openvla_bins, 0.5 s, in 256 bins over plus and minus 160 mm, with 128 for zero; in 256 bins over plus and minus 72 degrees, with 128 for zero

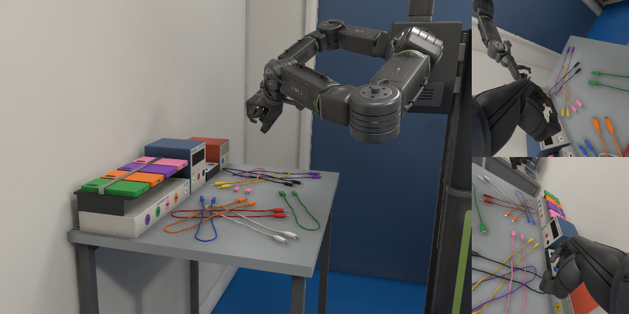R 76 -113 1528, -2 97 22, -79 12 -60, 9, tips 14 24 91, 15 55 92, 5 37 63, -9 34 56, -18 33 50. L 76 -67 1237, -41 85 33, -28 23 -93, 6, tips 15 -26 91, 15 -52 92, 5 -37 62, -8 -34 55, -18 -33 50. Base. Camera 1255, 1 -97 -24

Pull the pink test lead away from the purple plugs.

136 200 190 128 86 118 28 128 128 128 128 128 128 128 128 128 128 128 128 128 128 128 128 128 128 128 128 128 19 128 128 128 128 128 128 128 128 128 128 128 128 128 128 128 128 128 128
